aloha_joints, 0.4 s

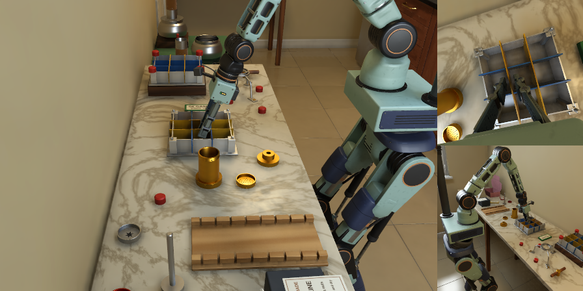R joints 2 37 4 114 -21 8 21, 571 12 53, 36 0 -93, 0 -100 0, 22. Torso joints 387. Base. Camera 611 1157 704, -6 -85 -53, -100 7 1
[0.032, 0.654, 0.071, 1.997, -0.368, 0.134, 0.375, 0.16, 0.387, 0.000, 0.000, 0.000]

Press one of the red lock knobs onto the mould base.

[0.095, 0.534, 0.116, 2.023, -0.334, 0.233, 0.363, 0.18, 0.387, 0.000, 0.000, 0.000]
